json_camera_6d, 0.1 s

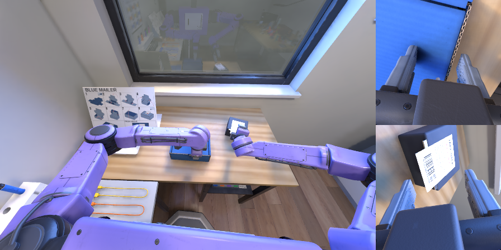R 280 42 693, 28 -22 93, 20 -94 -28, 72. L 43 141 666, 1 46 89, -6 89 -45, 59. Base. Head 5 50. Camera 683, 0 -64 -76
{"right": {"position": [0.280, 0.042, 0.693], "rotation": [-0.939, -0.264, 0.222, 0.197, -0.939, -0.282], "gripper": 0.072}, "left": {"position": [0.043, 0.141, 0.666], "rotation": [0.998, 0.051, -0.041, -0.064, 0.889, -0.454], "gripper": 0.059}, "base": [0.000, 0.000, 0.000], "head": [0.088, 0.871]}

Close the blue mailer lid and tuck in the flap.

{"right": {"position": [0.281, 0.041, 0.695], "rotation": [-0.939, -0.264, 0.222, 0.198, -0.939, -0.281], "gripper": 0.072}, "left": {"position": [0.043, 0.144, 0.670], "rotation": [0.998, 0.052, -0.040, -0.065, 0.881, -0.469], "gripper": 0.058}, "base": [0.000, 0.000, 0.000], "head": [0.087, 0.873]}
